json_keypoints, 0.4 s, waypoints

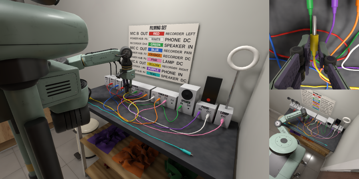R 656 109 925, 10 -2 -100, -5 -100 1, 13. Base. Camera 59 -414 1252, 73 58 -37, 63 -78 3
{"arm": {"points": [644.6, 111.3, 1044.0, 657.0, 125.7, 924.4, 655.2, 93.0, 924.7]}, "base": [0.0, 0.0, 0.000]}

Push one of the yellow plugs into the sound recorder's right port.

{"arm": {"points": [663.5, 153.2, 1021.9, 675.3, 163.2, 902.5, 675.6, 143.2, 902.5]}}
